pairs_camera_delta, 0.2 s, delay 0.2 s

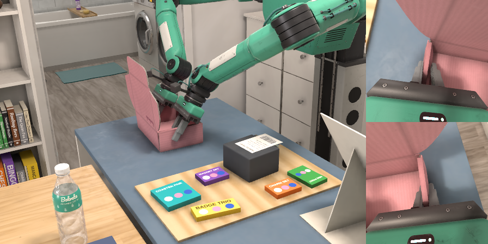R -111 -11 1702, -46 87 14, -39 -35 85, 9. L -28 43 1503, -48 87 14, -40 -36 85, 19. Base. Camera 676, -5 -92 -39

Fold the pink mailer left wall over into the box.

R: position x=-1 y=+2 z=+2 rotation rx=+0.1 ry=-0.4 rz=+0.5 grip=-9 | L: position x=-1 y=-2 z=-3 rotation rx=-0.8 ry=+0.2 rz=-0.8 grip=-11 | base forward=+0 left=+0 turn_left=+0.0
